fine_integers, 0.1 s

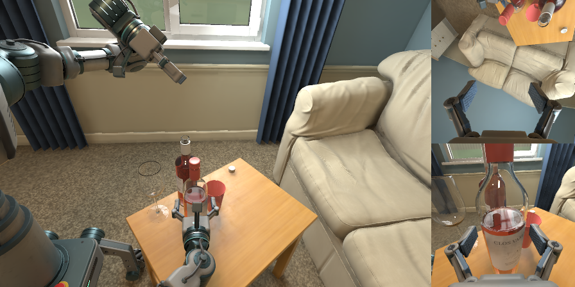R 521 73 626, 0 99 -13, 100 0 0, 96. L 496 162 976, 72 -30 -63, 4 92 -39, 96. Camera 518 -371 1174, 10 80 -59, 99 -10 4
52099,7338,62607,-13060,-13081,-11432,9600,49628,16211,97557,-1523,22968,-4851,9600

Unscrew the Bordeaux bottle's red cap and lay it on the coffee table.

52073,8788,62329,-13088,-13079,-11439,9600,49624,16211,97556,-1517,22970,-4844,9600
